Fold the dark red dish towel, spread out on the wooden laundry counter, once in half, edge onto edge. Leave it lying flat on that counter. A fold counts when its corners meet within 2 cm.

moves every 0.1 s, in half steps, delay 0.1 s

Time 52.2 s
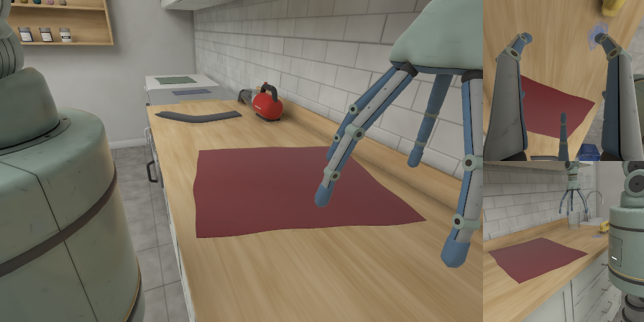C528 R550545314500600500408500539182t500400692i595469692m559581692r441581692l405469692e506439305

hold
Ri504499499l496499499
Ri515495493l485495493
Ri527491486l473491486
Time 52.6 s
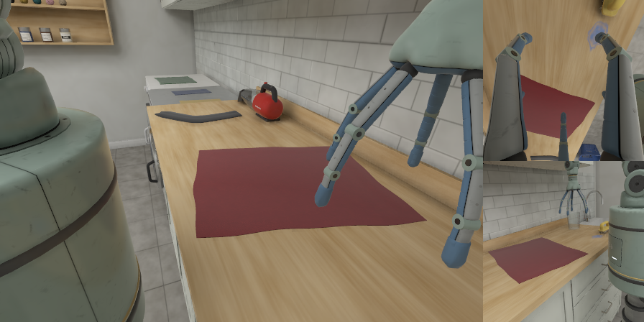C528 R550545314500600500408500539182t500400692i600467690m559581692r441581692l400467690e506439305

Ri530490483l470490483
Ri526492483l474492483
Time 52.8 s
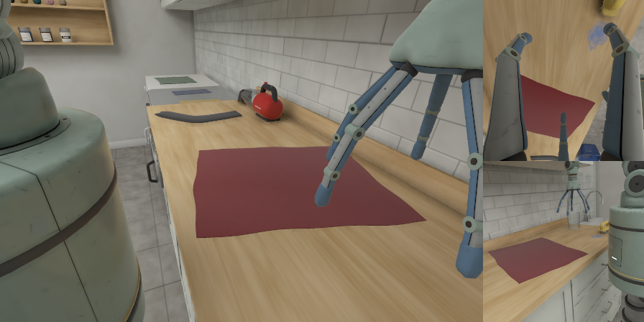C528 R550545314500600500408500539182t500400691i622460679m559581692r441581692l378460679e506439305

Ri517495487l483495487
hold
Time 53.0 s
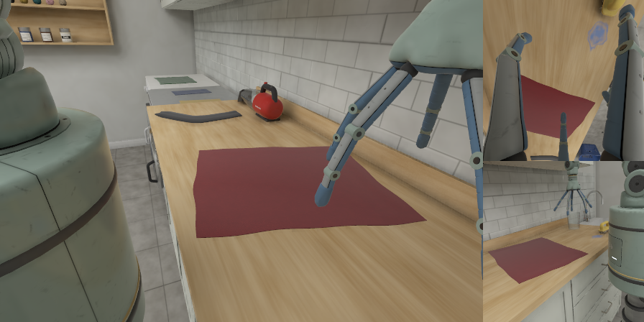C528 R550545314500600500408500539182t500400691i635456669m559581692r441581692l365456669e506439305

hold
R499502504500502500500
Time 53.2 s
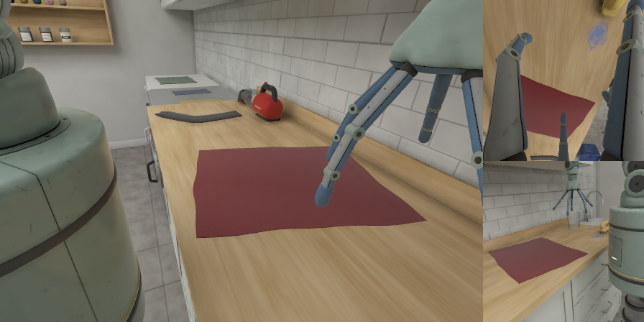C528 R550545314500600500408500539182t500400692i638455666m559581692r441581692l362455666e506439305

R490514523500512500500t500506500m497495500r503495500
R480528545500524500500t500512500m493491500r507491500
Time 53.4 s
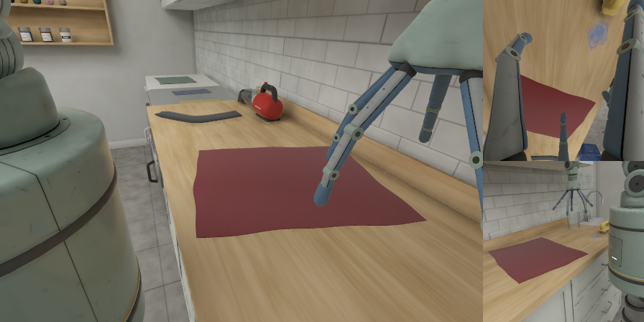C528 R549546316500600500409500543182t500401692i638455666m558580692r442580692l362455666e506439306

R471540566500534500500t500511500m493491500r507491500
R470546578501540498500t500509500m494491500r506491500
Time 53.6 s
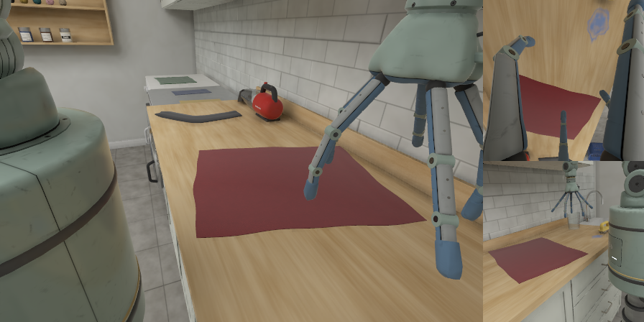C528 R547550323500600500415500553165t500411692i638455666m552572692r448572692l362455666e507440310

R464552586500542500500t500506500m494491500r506491500
R464554589501544498500t500505500m494491500r506491500
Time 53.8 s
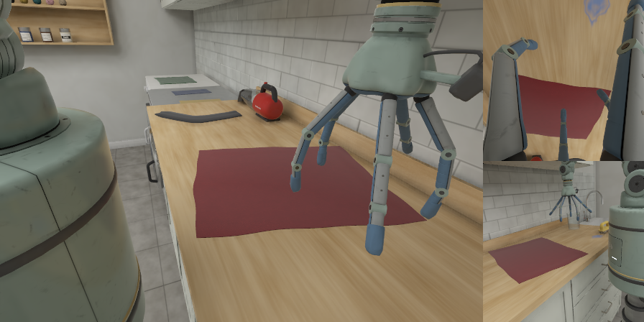C528 R543555332500600499425501566154t500416692i638455666m548567692r452567692l362455666e507441317

R461554592503546500500t500506500m498497500r502497500
R464552591503548500500t500507500m498497500r502497500
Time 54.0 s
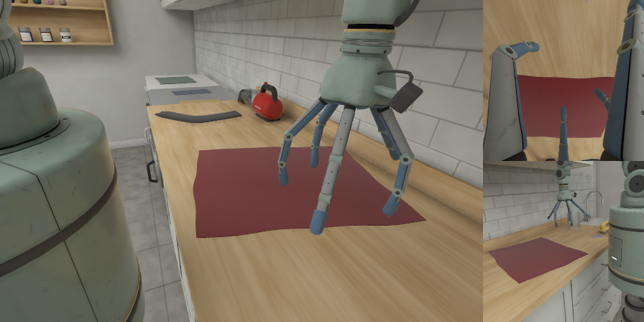C528 R539561341500600499437501577145t500419692i638455666m545562692r455562692l362455666e508443326

R468550597503548500500m500501500r500501500
R471544599502548501500t500506501i498501501m494491501r506491501l502500501
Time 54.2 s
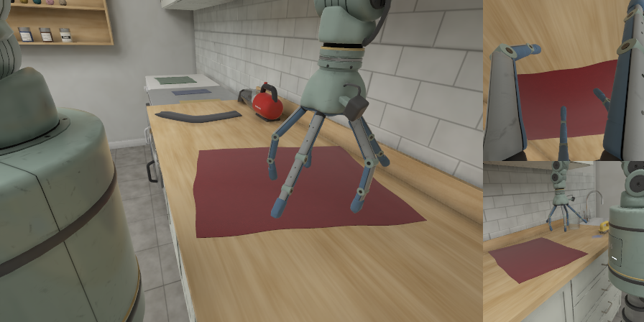C528 R535567351500600499451501587141t500424692i638455666m545562692r455562692l362455666e508446336

R476538603503548500500t500498500i500500499m499499500r501499500l500500499
R478536602503548500500t500500499i501500499l499500499
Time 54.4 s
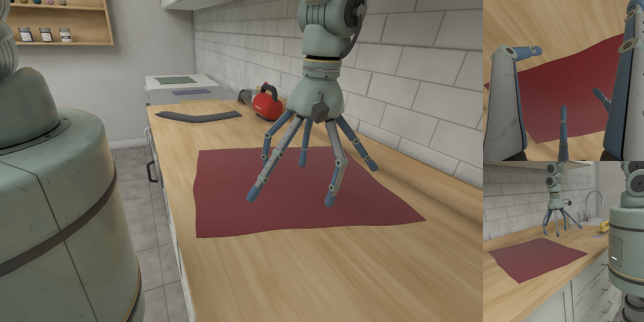C528 R533571362500600499468501595132t500426692i636456667m542558692r458558692l364456667e508449346

R480532601503548500500t500516500i497501503m493491500r507491500l503501503
R482528595501544498500t500502499i501500500m500500499r500500499l499500500
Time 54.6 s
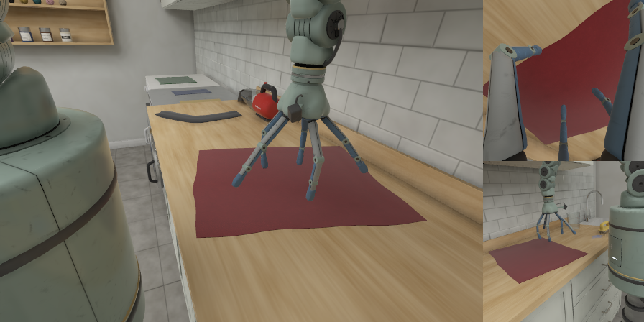C528 R531574373500600499485501599131t500429692i638455666m542558692r458558692l362455666e507452356

R482526585501540498500t500506500i499500501m497495500r503495500l501500501
R487522576503536500500t500492499i502499498m504506499r496506499l498499498
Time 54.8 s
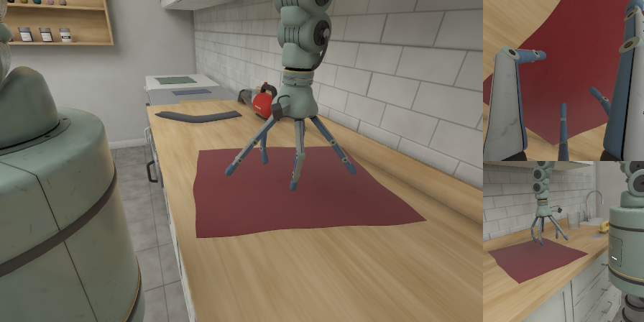C528 R529577382500600499500501600126t500430691i638455666m541556692r459556692l363455666e505456365

R490518565503532500500t500496500
R489516553503524500500i504499496
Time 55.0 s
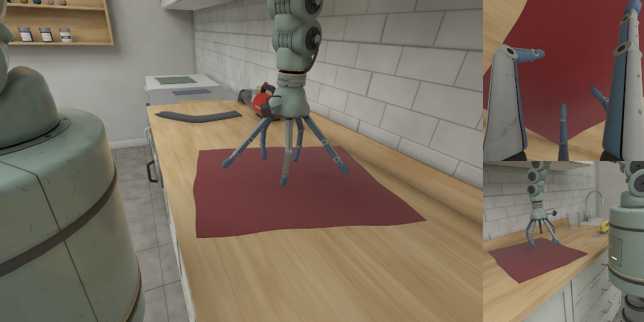C528 R528579390500600499512501599131t500428691i635456669m542558691r458558691l362455666e504458371

R493510532503514500500
R499502512
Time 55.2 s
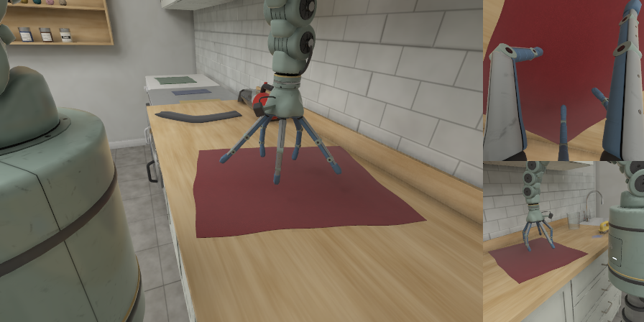C528 R527581394500600500518500598134t500427691i635456668m543559691r457559691l362455666e503460374

R502500501
R503500500500500500500
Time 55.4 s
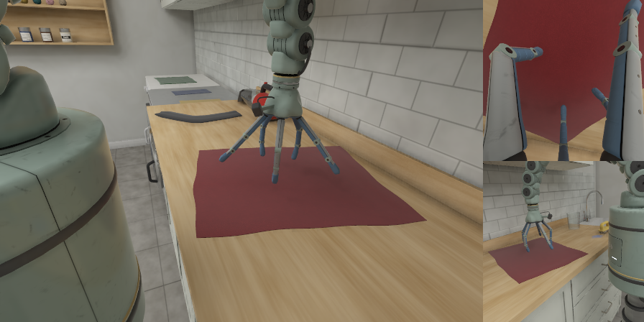C528 R527581394500600500518500598134t500427691i635456668m543559691r457559691l362455666e503460374

hold
hold
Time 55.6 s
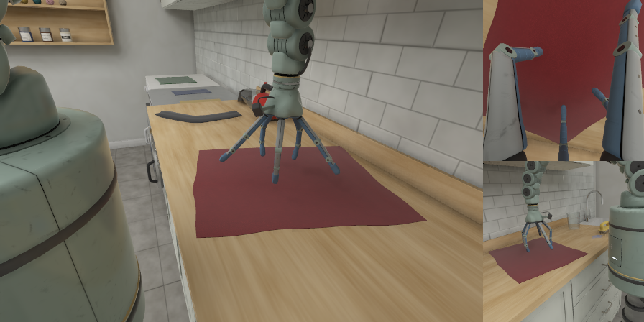C528 R527581394500600500519500598134t500427691i635456668m543559691r457559691l362455666e503460374

R498516499
R497532498
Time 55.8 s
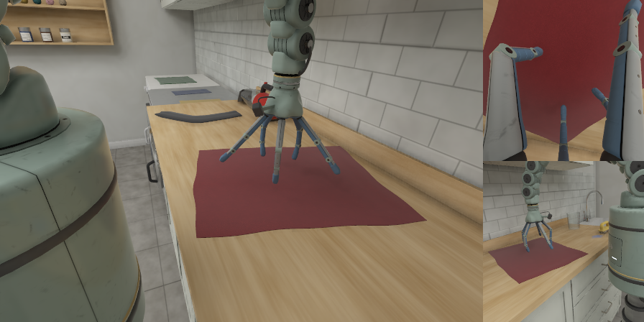C528 R527582394500600500519500598134t500427691i635456668m543559691r457559691l362455666e504461374

R495540496
R497538498
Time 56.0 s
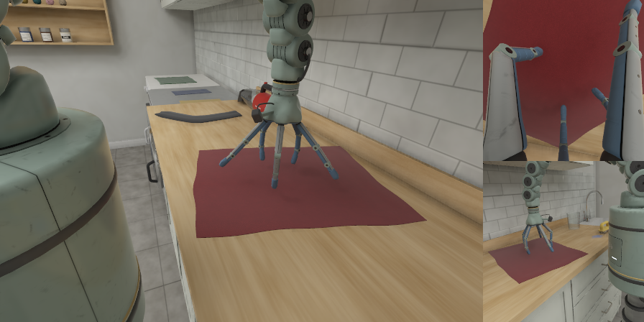C528 R527586393500600500519500598134t500427691i635456668m543559691r457559691l362455666e504464375

R498536499
R500530500
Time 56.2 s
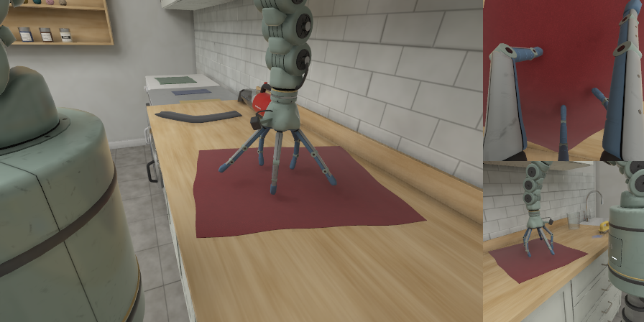C528 R527590393500600500519500598134t500427691i635456668m543559691r457559691l362455666e505467375

R500522500
R498518499
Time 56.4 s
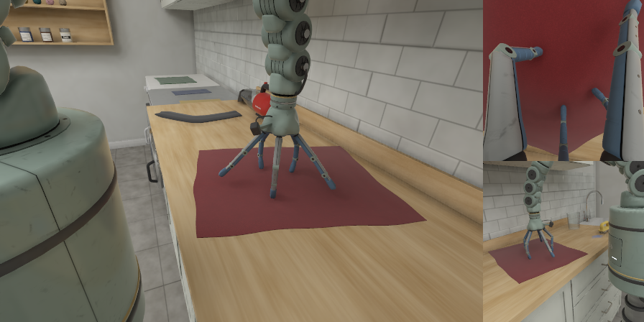C528 R527591393500600500519500598134t500426691i635456668m543559691r457559691l362455666e505468376

R498520499r499501501
Rm500501501
hold
Rm500501502
